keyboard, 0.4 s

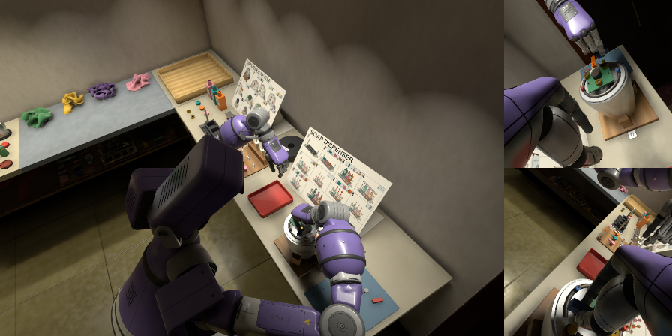R 70 928 546, 0 100 -1, -60 1 80, 1, tips 15 34 124, 16 57 125, 7 45 63, -10 43 56. L -1 891 779, 0 100 0, -63 0 78, 10, tips 15 -29 124, 16 -65 125, 7 -43 74, -10 -41 65. Base. Camera 1151, -8 74 67, 99 11 0

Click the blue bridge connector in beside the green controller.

R> a20 f13 w33 e7 x1 L> x1
